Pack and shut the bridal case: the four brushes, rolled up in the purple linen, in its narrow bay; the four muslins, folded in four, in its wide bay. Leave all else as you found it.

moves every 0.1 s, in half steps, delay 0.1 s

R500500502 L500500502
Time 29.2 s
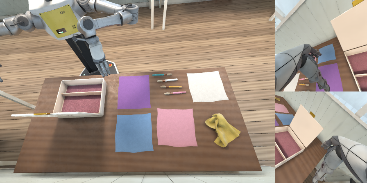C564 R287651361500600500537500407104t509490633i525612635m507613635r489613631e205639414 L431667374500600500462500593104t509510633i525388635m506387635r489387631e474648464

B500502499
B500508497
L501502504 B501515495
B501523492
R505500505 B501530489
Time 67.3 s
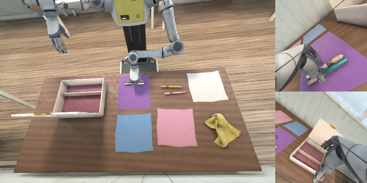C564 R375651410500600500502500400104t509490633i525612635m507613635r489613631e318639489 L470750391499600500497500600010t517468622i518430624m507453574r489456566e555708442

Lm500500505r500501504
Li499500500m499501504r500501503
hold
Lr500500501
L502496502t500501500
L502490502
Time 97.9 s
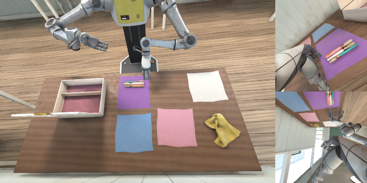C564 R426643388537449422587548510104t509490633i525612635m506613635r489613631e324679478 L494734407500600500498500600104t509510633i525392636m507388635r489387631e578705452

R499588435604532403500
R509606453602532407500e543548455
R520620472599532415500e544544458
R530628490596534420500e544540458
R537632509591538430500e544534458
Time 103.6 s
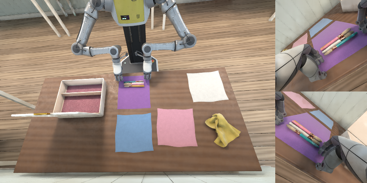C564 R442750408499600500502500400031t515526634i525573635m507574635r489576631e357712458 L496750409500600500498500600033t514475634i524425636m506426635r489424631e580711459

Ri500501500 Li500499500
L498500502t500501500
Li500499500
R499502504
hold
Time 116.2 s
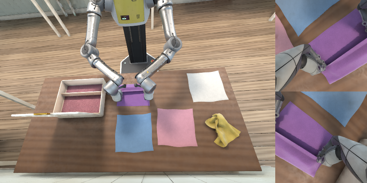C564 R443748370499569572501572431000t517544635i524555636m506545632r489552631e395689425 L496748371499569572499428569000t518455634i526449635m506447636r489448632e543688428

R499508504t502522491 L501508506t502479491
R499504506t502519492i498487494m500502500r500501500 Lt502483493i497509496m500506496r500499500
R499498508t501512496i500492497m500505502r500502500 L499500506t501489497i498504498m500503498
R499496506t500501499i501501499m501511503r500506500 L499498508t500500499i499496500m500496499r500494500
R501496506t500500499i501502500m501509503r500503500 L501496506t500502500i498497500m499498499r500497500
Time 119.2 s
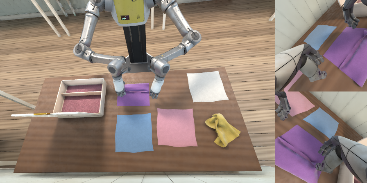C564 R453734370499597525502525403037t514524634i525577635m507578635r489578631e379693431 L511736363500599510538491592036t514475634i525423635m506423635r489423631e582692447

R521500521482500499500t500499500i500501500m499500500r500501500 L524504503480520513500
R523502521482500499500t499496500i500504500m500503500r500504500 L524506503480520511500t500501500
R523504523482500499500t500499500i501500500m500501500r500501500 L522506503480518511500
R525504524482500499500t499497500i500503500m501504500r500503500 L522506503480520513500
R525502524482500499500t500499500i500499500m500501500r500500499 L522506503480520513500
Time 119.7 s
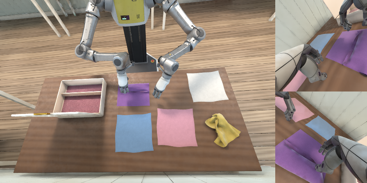C564 R460734375500600507502507400043t514521634i525580635m506580635r489581631e380698434 L517737362489599491554513583043t514478634i525420635m506420635r489419631e592695458

R523504523482500499500t499496500i500503500m500503500r500503500 L524506503480520513500
R521504523482500499500t500499500i500501500m500499500r500501500e505514507 L524508503480520513500e529488526
R523504523482500499500t500497500i500504500m500503500r500504500e507512505 L522508503480518513500e526482520
R523504523482500499500t500501500i500501500m500501500r500501500 L522506501480518511500e522478515
R520502519486498498500t500497500i500503500m500504500r500503500 L518504501484514510500
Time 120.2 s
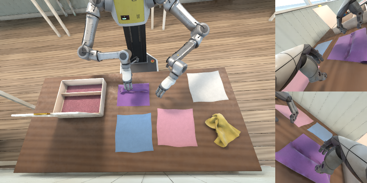C564 R466734380500599489502489401049t513518634i525584635m507583635r489584631e382703436 L523738362475594476566535567043t514478634i525420635m506420635r489419631e599692465

R512502514490500499500t499494500i500506500m500506500r500505500 L512504502491510507500
R507504509494500499500t498490500i500509500m500509500r500509500 L506504503495506503500
Rt498489500i500511500m500511500r500511500 L500500502
Rt498491500i500509500m500509500r500510500
Rr500506500
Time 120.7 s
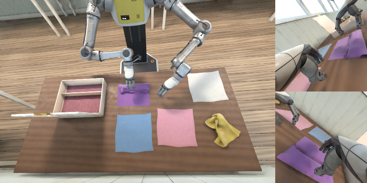C564 R469735382501598483502483402071t511508634i525595635m507595636r488595631e383704437 L525738362469591472568542559043t514478634i525420635m506420635r489419631e601689465

hold
Rm500501500
hold
hold
L498500502
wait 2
R500506500502500500500t500499500i500501500m500501500r500501500
R500516498506500501500t500497500i500503500m500503500r500503500
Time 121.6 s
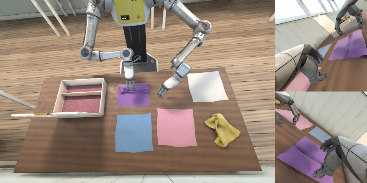C564 R469735382501599483502483401079t511504634i525598635m507598635r488599631e383704437 L525738362469591472568542560043t514478634i525420635m506420635r489419631e601689465

R500526498510500501500i500503500
R500534498512500502500t500497500i500503500m500503500
R501536496512500500500i500502500m500502500r500502500
R501538496512500500500
R500538498510500499500
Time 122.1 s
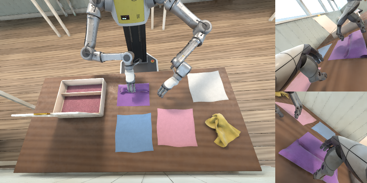C564 R470744381500600495502495400087t510500634i525602636m507602635r488603631e385706437 L525738362469591472568542560043t514478634i525420635m506420635r489419631e601689465

R500536500508500499500
R500528500506500501500e504502501
R498520502504502501500e502500498
hold
hold
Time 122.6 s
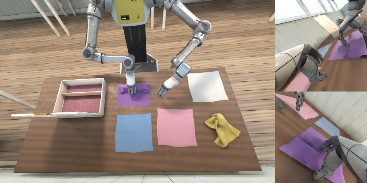C564 R470751381500600500502500400087t510500634i525602636m507603635r488603631e386708438 L525738362469591472568542560043t514478634i525420635m506420635r489419631e601690465

R500500500
hold
Rt500499500i500499500m500499500r500498500
R498500502t500503500i500495500m500495500r500495500
Rt501506500i500492500m500492500r500492500
Rt502509500i500490500m500489500r500490500
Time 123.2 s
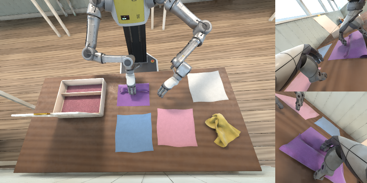C564 R470750381500600500502500400083t510501634i525599636m507600635r488600631e386708438 L525738362469591472568542560043t514478634i525420635m506420635r489419631e601690465

Rt502509500i500489500m500489500r500489500
Rt502509500i500489500m500489500r500489500
Rt502509500i500489500m500489500r500489500
Rt502509500i500489500m500489500r500489500
Rt502510500i500495500m500494500r500495500
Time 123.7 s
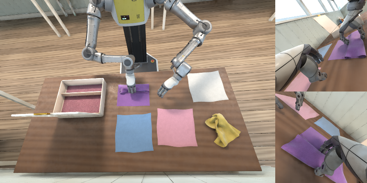C564 R470750381500600500502500400056t512512634i525584636m507584636r488585631e386708438 L525738362469591472568542560043t514478634i525420635m506420635r489419631e601690465

Rt502510500i500495500m500495500r500495500
Rt500500499i500498500m500499500r500495500
Rt500505499i499494499m500496499r500492500
Rt501509499i499492499m500494499r500493500
Rt501510499
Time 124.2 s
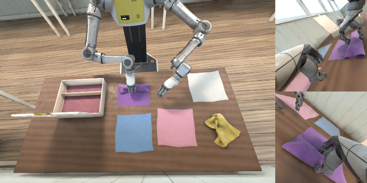C564 R470750381500600500502500400044t513517634i525577635m507577635r488575632e386708438 L525738362469591472568542560043t514478634i525420635m506420635r489419631e601690465

Rt501510499
Rt501511499i500494499m500496499r500497499
Rt501511499
Rt501512499
Rt501512499m500496499
Rt501512499
Rt501513498
Rt501513498i499494499
Rt501513498m500496499
Rt501513498
Rt501513498
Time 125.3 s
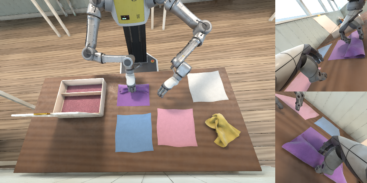C564 R470750381500600500502500400041t513517634i525574636m507575635r488573631e386708438 L525738362469591472568542560043t514478634i525420635m506420635r489419631e601690465

Rt501513498
Rt501513498
Rt501513498
Rt501513498
Rt501513498
Rt501512499r500499499
Rt501509499i500499499m500500499r500502500
R500502500t501505500i500504500m500504500r500506500
R498500498t500501500i500509500m500509500r500511500
R498496498t501503500i500505500m499505500r500506500
R500492500t500499500i500506500m499506500r500506500
R500484502t500500499i500501500m500501500r500501500 L496500501500498500500
R500478502t499496500i500504500m500504500r500504500 L492500501502494498500
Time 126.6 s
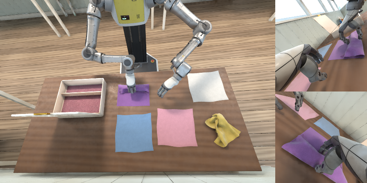C564 R470749380500600500502500400048t513519634i525583636m506583635r488583632e386707437 L525738362469591472568542560043t514478634i525420635m506420635r489419631e601690465

R494468497500498500500t500498500i500501500m500501500r500501500 L486500498506490497500i500501500m500501500r500501500
R488454488t499495500i500504500m500504500r500505500 L479500493509484495500
R477454475t500498500i500502500m500501500r500502500 L471500490511478493500t500499500r500502500
R465474461502500500500m500501500 L469500488513474492500t500494499i500502500m500501500
R458490452t500503500i500498500m500499500r500497500e475472492 L469498488513472492500t500499500i500501500
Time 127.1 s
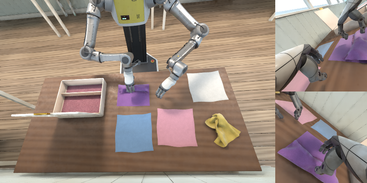C564 R466739376500600500502500400056t513515634i525587636m506587635r488588632e383701435 L520738360476594476560534572041t514478634i525421635m506421635r489421631e594698463

R458496452502500498500t501508500i500496500m500498500 L467498487511472491500t500497500i500501500m500501500r500501500
R456498452t500503500i500497500m500497500 L467498487511474491500t500494499i500504499m500502499r500501500
R458500452t500501500m500499500r500497500 L470498486513474492500t500501500i500500501m501500500r500501500
R458500452500500500500t500505499i500496499m500497499r500495500 L470498486513472492500t500497499i500502500m500502500r500502500
R458500454502500500500t500502500i500497500m500497500r500497500 L467500487513472492500t500502501i500499501m500500501
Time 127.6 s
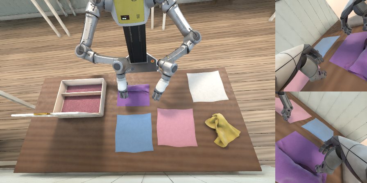C564 R455738362500600502503502400049t513519634i525583636m506584635r488584632e378696433 L513738356488598484541520589035t515473634i525423636m507422635r489422631e581705455

R460500456t501504500i500495500m500495500r500495500 L467502487513474492500t500502500i500501499r500502500
R463504461m500496500 L467506487513474492500t500497500i500504500m500501500
R470512468500500500500t500503500i500495500m500495500r500495500 L465510489513474492500t500499500i500502500r500501500
R477518477t500499500i500499500m500499500 L463514489513474494500i500501500r500501500
R484524484t500503500i500497500m500499500r500496500 L463520489513474496500t500494499i500503499m500504499r500502500
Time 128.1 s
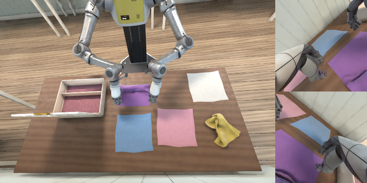C564 R445740351500600504503504400037t514524634i525577635m506578635r488577632e376694433 L504740352498600495518505598032t515472634i525426636m507423635r489425631e565706445

R489528490500500500500t500499500i500499500m500499500r500498500 L461526489511474495500t500499500i500502500m500503500r500502500
R493526495t501503500i500496500m500495500r500497500 L465526491508478497500t500499500i500501500m500501500r500502500
R496520497t501504500 L474520496506486499500t500494499i500504500m500501500
R496512499m500496500e500498498 L486512500504492499500t500502500i500499500m500499500
Rt500501500i500499500m501500500 L494506501t500496499i500503499m500502499
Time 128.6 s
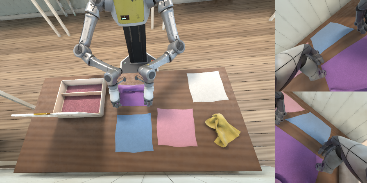C564 R443746349500600505503505400032t515526634i525573635m506574635r488573632e377696434 L496745350500600504499496600026t515469634i525428635m507426635r489427631e553707441

Rt500504499i500496499m500499500 Lt499504501i500498500m500502500
Rt500501500i500499500
R502500502t500502500i500498500
Rt500505499i500497499m500498499
Rt500499500i500501500m501500500
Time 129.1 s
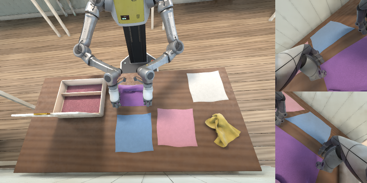C564 R443746349500600504503504400024t515531634i525570635m506572635r488573632e377695433 L495746350500600505498495600027t515471634i525428635m507428635r489427631e552707440

Rm500501500 L502500500
Rt499497501m500501501
hold
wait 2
R499508504 L500510502
R499516508500502500500 L500518500e500502500
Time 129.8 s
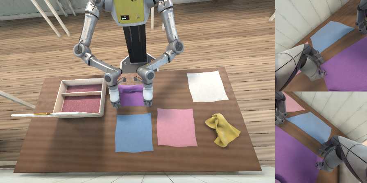C564 R443746349500600504503504400027t515529634i525572635m507572636r488573632e377695434 L495746350500600505498495600027t515471634i525428635m507428635r489427631e552707440

R501520508 L500522500e500502500
R501518508 L500520500
L500512502
R499504504
L500500502
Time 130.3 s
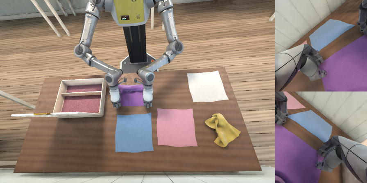C564 R443750350500600504502504400027t515529634i525572635m507572636r488572632e377698435 L495750350500600505498495600027t515471634i525428635m507428635r489427631e552708441

hold
hold
R500502502 L500502502
R500504502 L500504502
R500504502 L500506502
R500504502
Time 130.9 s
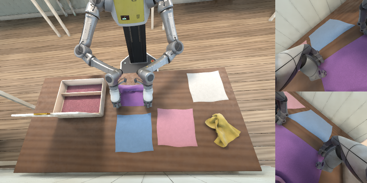C564 R443751350500600504502504400027t515529634i525572635m507572636r488572632e377698435 L495751349500600505498495600027t515471634i525428635m507428635r489427631e552708441

R500504502 L500504502
R500504502
Li500500501
R500504502
Ri500501500
L502506502500500500500
Rt500502500i500499500m500498500r500498500 Lt500498500i500502500m500501500r500502500
Rt501505500i500496500m500495500r500494500 Lt501495500i500506500m500504500r500505500
Lr500505500
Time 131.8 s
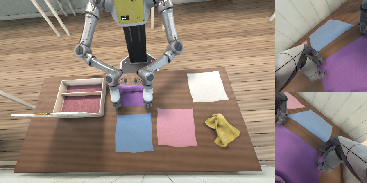C564 R443751350500600504502504400023t515531634i525570635m506570635r488570632e377698435 L495751349500600504498496600023t515469634i525430636m507430635r489429631e552708441

R500504502t501504500i500496500m500495500r500494500 L499504504t501496500i500506500m500504500r500505500
Rt501504500i500496500m500495500r500494500 Lt501496500i500506500m500504500r500505500
Ri500496500m500495500r500494500 Lt501496500i500506500m500504500r500505500
Rt501504500i500496500m500495500r500494500 Lt501496500i500506500m500504500r500505500
Rt501504500i500496500m500495500r500494500 Lt501496500i500506500m500505500r500505500
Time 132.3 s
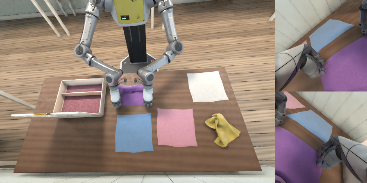C564 R443751350500600504502504400011t516537634i525564635m506563635r488562632e377698435 L495751350500600504498496600010t516463634i525439636m506435635r489436631e552708441

Ri500496500m500495500r500494500 Lt501496500i500506500m500505500r500505500
Rt501504500i500496500m500495500r500494499 Lt501496500i500506499m500505500r500505500
Rt501504500i500496500m500495500r500494499 Lt501496500i500505498m500505500r500505500
Ri500496500m500495500 Lt501496500i500504499m500505500r500506500
R500504502t501504500i500496500m500495500r500498500 L500504502t501495500m500505500r500505500
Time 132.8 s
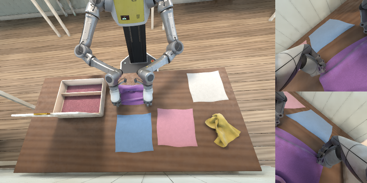C564 R443751350500600504502504400000t517542634i525558635m507554635r488552631e377698435 L495751350500600504498496600000t517458635i525447635m506444635r489445632e552708441

Rt501504500i500496500 Lt501495500m500505500
Rt501505500i500495500 Lt501494500
Rt501506500i500495499 L500506500t501493500i499501500m500501500
Rt501507500i500495499 Lt501488496i498506498m500503499
Rt501510496i499495498m500497498 L502506502t503479492i496512495m499506497
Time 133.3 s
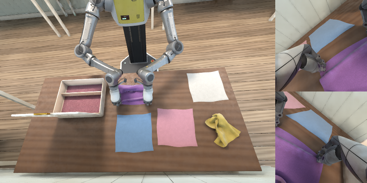C564 R443751350500600504502504400000t517544636i526554636m507552636r488551631e377698435 L495751350500600504498496600000t517456636i526446636m507447636r489448632e552708441

Rt502519492i497490496m499494497 Lt503474489i496514494m499508496
Rt503525489i496486494m499492496 L500504500t503475489i496514494
Rt503524490 Lt503476490
Rt503523491 Lt503477490
Rt502523490i494488495 Lt503477490
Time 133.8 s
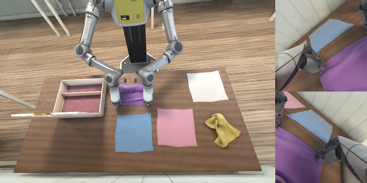C564 R443751350500600504502504400000t518548635i527553636m506551635r488551631e377698435 L495751350500600504498496600000t518453635i526446636m506450635r489448632e552708441

Rt502522490i494489495 Lt503477490
Rt502522491i494488495 Lt503477490
Rt502522491 Lt503477490
Rt502522491 Lt503477490
R500500502t502522491 L502500502t503477490
R499496504t502522490 L502496502498500500500t503477490
R499490504498500500500t502522490 L499490504t503477490
R499484504496500499500t502522490 L499484506496500499500t503477490
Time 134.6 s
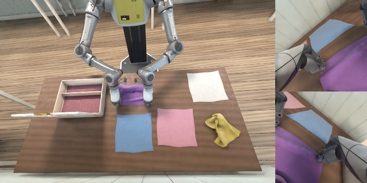C564 R443751350500600504502504400000t518548635i526554636m506551635r488551631e377698435 L495751350500600504498496600000t518453635i526446636m506450635r489448632e552709441

R499482504496500499500t502522491 L501482506496498499500t503477490
R499482504496500499500t502522491 L501482504496500499500t503477490
R501486504t502522491 L499486504496500499500t503477490
R501490504498500500500t502522491 L499488504t500501500i499499500m500496501r500496500
R500492502t502522491 L499494504
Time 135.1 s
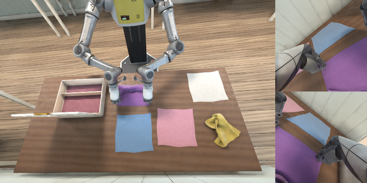C564 R443746351500600501502501400000t518548635i526554636m506550635r488551631e375697435 L495746351500600500497500600000t518453635i526446636m506449635r489448632e554708441

Rt500498500i499501500m500504500r500504500 L500498502r500497500
R500500502
Ri499501500m500504500 Li499502499m500499500
Rt500500499 Lt500498499
hold
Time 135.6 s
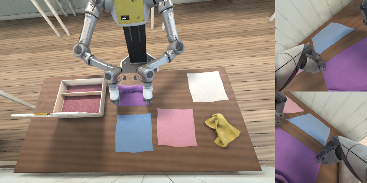C564 R442745351500600501502501400000t517543635i525553635m506555635r488555631e374697435 L495745351500600500497500600000t518455635i525444636m506446635r489445632e554708441

Rt501503499m500499500 Lt500497499
Rt501505498i500501500 Li500503499
Lt500497499
Ri501502500
Li499503499
Lt500497499
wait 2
Rt501504499
hold
Ri501503500
R500502502t501503498i501503500 Li499502499
R500504502t500502499i501505501m500501500r500501500 L500504502498500500500t500499499i499501499r500499500
R502506502t500501499i502507502 L500506502
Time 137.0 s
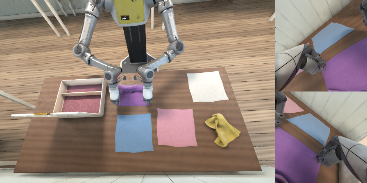C564 R442746351500600501502501400000t517543634i525553635m506554635r488555631e374697435 L495745350500600500497500600000t518454634i525444636m506446635r489445632e554708441

R502506502498500502500t499496500i501509501m500505500r500504500 L499506504t499504500i500497500m501495500r500496500
R500506502i501506500m500502500r500502500 L502508502i500498500m501497500r500499500
R500508502498500500500t499495500i501509501m500505500r500504500 L502508502498500502500t499504500i500497500m500494500r500496500
R500508502t500499500i500506500m500502500r500502500 L500508502t500501500i500499500m500498500r500499500
R502508502498498500500t500497500i499505499m500505500r500505500 L500506502t499503500i500497500m500495500r500495500
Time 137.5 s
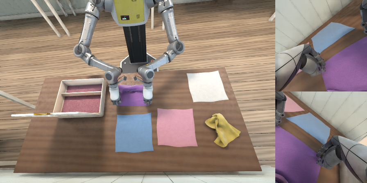C564 R442748351500600499502499400007t517539634i527563637m506559635r488560631e375698436 L495748351500600499497501600002t517459634i525441635m506441635r489441631e554710442

R502506502t500499500i499500499m500503500r500503500 L500506502498502500500t500501500i500499500m500499500r500498500
R500508502498500500500t499496500i499503499m500505500r500505500 L500508502t499504500i500496500m500496500r500495500
R500508502t500499500i500501500m500502500r500502500 L500508502t500501500i500499500m500499500r500499500
R499508504t499496500i500504500m500505500r500505500 L500508502t499504500i500496500m500496500r500496500
R499506504498500500500t500499500i500501500m500502500r500502500 L500506502498500500500t500501500i500499500m500499500r500499500
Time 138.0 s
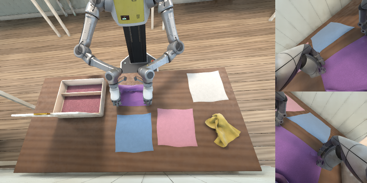C564 R442749351500600498502498400014t516536634i525566636m506565635r488565631e375700437 L495749351500600498498502600009t517462634i525437635m507437635r489436631e554710443

R500504502t499496500i499504499m500505500r500505500 L500504502t499504500i500496500m500496500r500496500
R500504502t499494500i499506499m500507500r500507500 Lt499506500i500494500m500494500r500494500
Rt499492500i500508500m500508500r500508500 L500502502t499509500i500490500m500491500r500491500
Lt499508500i500491500m500492500r500492500
hold
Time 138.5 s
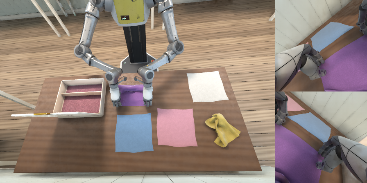C564 R442750351500600497502497400031t515527634i525574635m506574635r488575631e374700437 L495750351500600497498503600028t515471634i525427635m507427635r489427631e554711443

Li500498500
hold
L502502502
R500504500 L502504502
R500506500 L500506502
R502506502 L500508502
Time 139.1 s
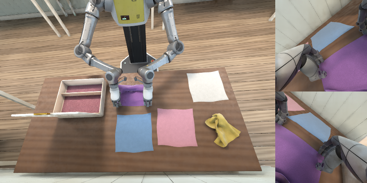C564 R442751351500600497502497400032t515526634i525575635m506575635r488575631e375701437 L495751351500600497498503600032t515473634i525425635m507425635r489425631e554711444

R502506502 L500508502
R500506502
R500508502 L502508502
Rt500500501 Lt500501500
hold
L500506500t500502500
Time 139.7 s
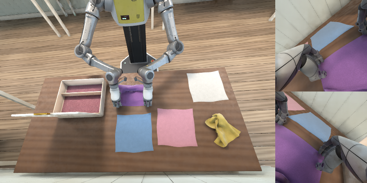C564 R443751351500600497503497400032t515527634i525575635m506575635r488575631e375701437 L495751351500600497498503600031t515473634i525425635m507425635r489425631e553711444

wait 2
Rt500501500 Lr500501500
Rt501504500i500496500m500496500r500496500 Lt500497500i500504500m500504500r500505500
R500506502t501505500i500495500 Li500505500m500505500
Ri500495500m500496500r500495500 Lt501496500i500505500r500505500
Rt501506500i500495500m500495500r500495500 Li500505500m500505500r500506500
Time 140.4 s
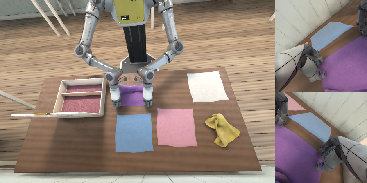C564 R443751351500600498503498400028t515528635i525572635m506572635r488572631e375701437 L495751351500600497498503600028t515473634i525428635m507428635r489428632e553711444

Ri500495500r500495500 Lt501496500i500505500m500505500
Rt501506500i500495500m500495500r500495500 L502508500t501496500i500505500m500505500r500506500
Rt501507500i500495500m500495500r500495500 Lt501495500i500505500m500505500r500506500
Ri500495500m500495500r500495500 Lt501495500i500505500m500505500r500506500
Rt501507499i500495500m500495500r500495500 L502506500t501494500i500505500m500505500r500506500
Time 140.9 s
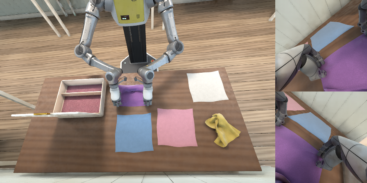C564 R443751351500600498503498400014t516534635i525564636m506564635r488564631e375701437 L495751351500600497499503600018t515471634i525436636m507436635r489438632e553711444

Rt501508499i500494500m500495500r500495500 Lt501493500i500505500m500505500r500506500
R500506500i500494500m500495500r500495500 Lt501493500i500506500m500505500r500506500
Rt501506500i500494500m500495500r500495500 Lt501492500i500506500m500505500r500506500
Rt501505500i500494499m500495500r500495500 Lt501492499i500506499m500505500
Rt501505500i499495499m500495500r500495500 Lt501491499i500506499m500505500
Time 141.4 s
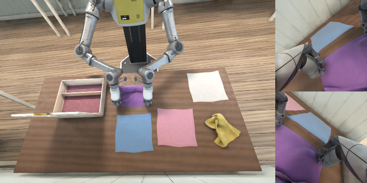C564 R443751351500600497503497400000t517541635i525556636m506557635r488557631e375701437 L495751351500600497498503600006t516465635i525444636m507443635r489446632e553711444

Rt501507500m500495500r500496500 Lt501492499m500504500
Rt501508499 Lt501493500
Rt501510497i499495498m500497498 Lt501493500
Rt502519493i498491496m500494497 Lt501492499
Rt503527489i497487494m499492495 Lt501492498m500502499
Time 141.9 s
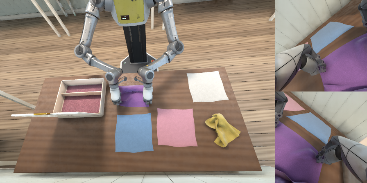C564 R443751351500600497503497400000t517543636i525552635m507553636r488552631e375701437 L495751351500600497498503600000t517459636i525449635m507448636r489448632e553711444

Rt503525490m499493497 Lt502485495i498505498m499504498
Rt503525490 Lt503477492i497510496m499506497
R498506502t503524490i494491496 Lt503474489i496512495m499507496
Rt502521491 Lt503475490
Rt502520491 Lt503476490
